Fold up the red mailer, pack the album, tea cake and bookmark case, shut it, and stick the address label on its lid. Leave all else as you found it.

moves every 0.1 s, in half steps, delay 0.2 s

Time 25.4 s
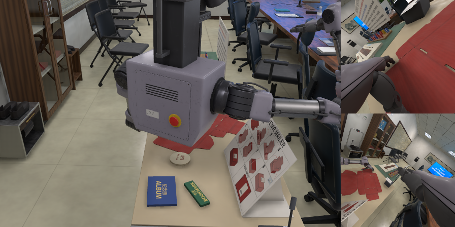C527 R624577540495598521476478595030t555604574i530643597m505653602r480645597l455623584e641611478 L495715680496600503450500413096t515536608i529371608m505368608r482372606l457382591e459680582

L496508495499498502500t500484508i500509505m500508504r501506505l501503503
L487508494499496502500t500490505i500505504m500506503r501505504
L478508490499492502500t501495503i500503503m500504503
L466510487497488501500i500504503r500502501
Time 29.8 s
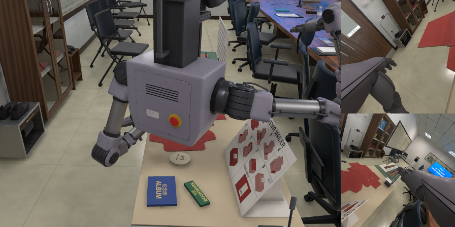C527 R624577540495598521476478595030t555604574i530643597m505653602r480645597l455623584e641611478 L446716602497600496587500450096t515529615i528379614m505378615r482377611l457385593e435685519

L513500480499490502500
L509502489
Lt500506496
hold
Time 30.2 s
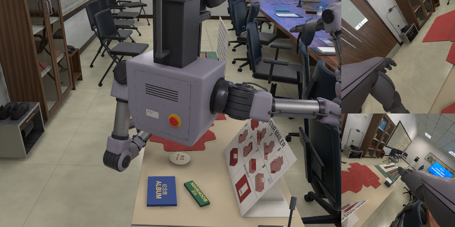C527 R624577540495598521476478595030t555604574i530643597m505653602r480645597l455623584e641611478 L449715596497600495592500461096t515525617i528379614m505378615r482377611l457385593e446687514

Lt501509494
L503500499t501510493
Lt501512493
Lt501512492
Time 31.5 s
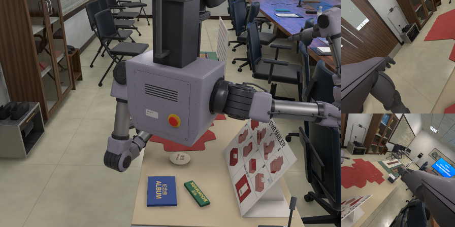C527 R624587541496599512476488596030t555604574i530643597m505653602r480645597l455623584e641614477 L449714595497600495592501461096t516538606i529371607m505370608r481370605l456379587e447687514

R496552499485498497500 L495450533509512504500t497500500
R500522500 L504476577508516503500t498500500
L515492605503518502500t499500500
R499498502 L523496611499516502500
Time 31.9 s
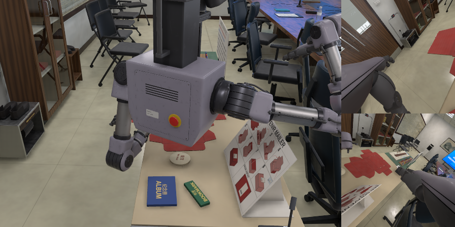C527 R624601540499600497473503596030t555604574i530643597m505653602r480645597l455623584e640620475 L448701598496600501590504457096t516538606i529368605m505367606r481367602l455375582e447688518

L530498604497514501500
L536498602497514498500
L540498603495514497500
L543494602494514498500
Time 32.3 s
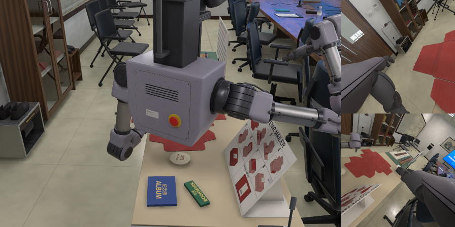C527 R624602540499600497474503596030t555604574i530643597m505653602r480645597l455623584e640620474 L453700620495600502585505447096t515538607i529368605m505367605r481367602l455375581e445690540

L551494601496516499500
L556494594498516499500
L561494590500516500500
L562490588500516500500
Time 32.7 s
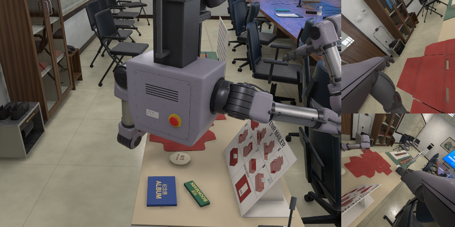C527 R624602540499600497474503596030t555604574i530643597m505653602r480645597l455623584e640620474 L462699641496600498579502439096t515538607i529368605m505367605r481367602l455375581e454688560

L568490585500516500500
L572490583501516498500
L577490577501516498500
L580488572500516500500
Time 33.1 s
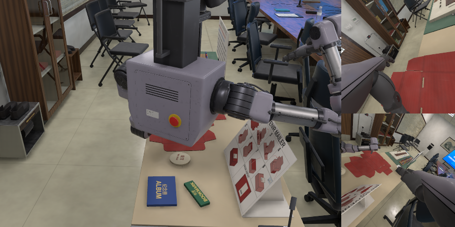C527 R624602540499600497474503596030t555604574i530643597m505653602r480645597l455623584e640620474 L475697660495600497571501430096t515538607i529368605m505367605r481367602l455375581e468683575

L588492563500514500500
L594496554501514498500
L567500532501510498500
L531502511
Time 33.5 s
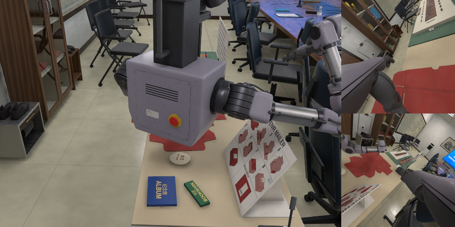C527 R624602540499600497474503596030t555604574i530643597m505653602r480645597l455623584e640620474 L491695675495600496563500423096t515538607i529368605m505367605r481367602l455375581e482674586

hold
hold
L500500500
hold
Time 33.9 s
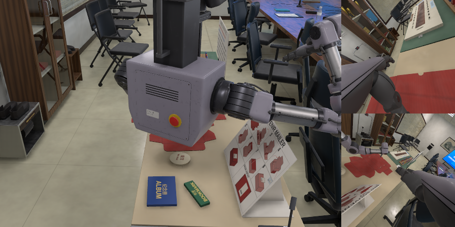C527 R624602540499600497474503596030t555604574i530643597m505653602r480645597l455623584e640620474 L500694679496600496560500420096t515538607i529368605m505367605r481367602l455375581e488670588

B500501498
B499503490
B497507476
B495511462
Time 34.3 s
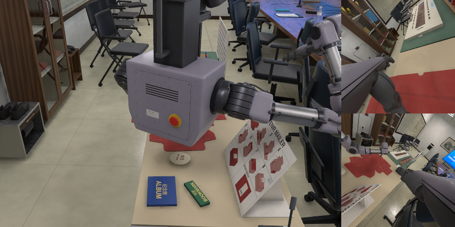C527 R624601540499600497474503596030t555604574i530643597m505653602r480645597l455623584e640620474 L500694679496600497560500420096t515538607i529368605m505367605r481367602l455375581e488670588

B494516449
B493519438
B493522430
B492523424
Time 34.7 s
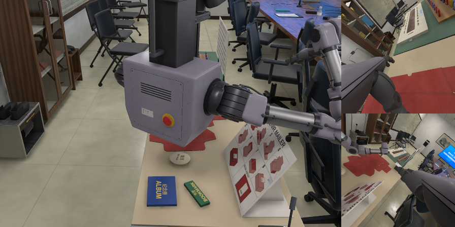C527 R623601529499600497483503599030t555604574i530643597m505653602r480645597l455623584e632620462 L513695679495600497552500414096t515538607i529368605m505367605r481367602l455375581e492670590

B492524421
B492524422
B492522427
B493520434
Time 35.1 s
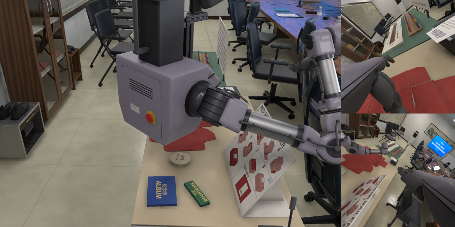C527 R616601505498600498505502600030t555604574i530643597m505653602r480645597l455623584e611620437 L541694675495600498532500405096t515538607i529368605m505367605r481367602l455375581e502670592

B494518442
B495514454
B496510467
B498505482
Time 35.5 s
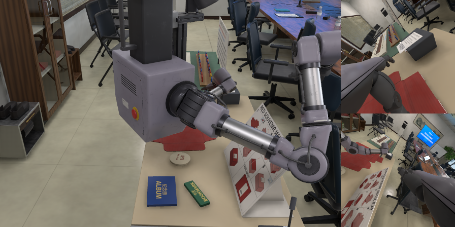C527 R605601485498600498524502597030t555604574i530643597m505653602r480645597l455623584e587620419 L565695666494600499513500401096t515538607i529368605m505367605r481367602l455375581e511670593

hold
hold
hold
hold
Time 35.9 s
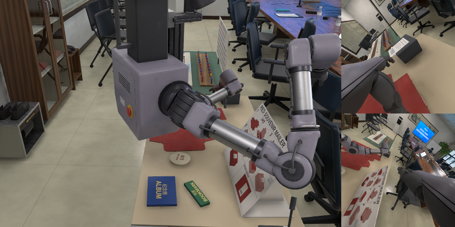C527 R601602479498600498531503595030t555604574i530643597m505653602r480645597l455623584e579620415 L573695663494600500507500400096t515538607i529368605m505367605r481367602l455375581e513670593

hold
hold
L498530503
L495560504
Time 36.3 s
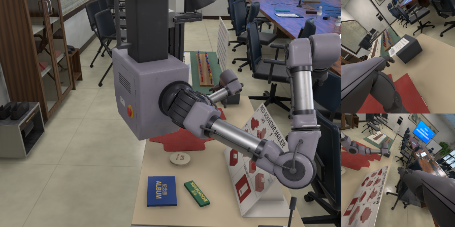C527 R601602479498600498530503595030t555604574i530643597m505653602r480645597l455623584e579620415 L573695663495600499507500400096t515538607i529368605m505367605r481367602l455375581e513670593

L492576504
L495574504
L498556503
L499542502
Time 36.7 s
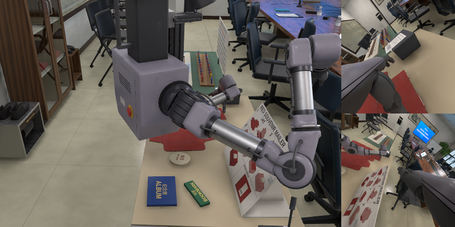C527 R601602479498600498530503595030t555604574i530643597m505653602r480645597l455623584e579620415 L572705663494600499507500400096t515538607i529368605m505367605r481367602l455375581e511672592

L499534502
L499530502
L500516500
L498506499
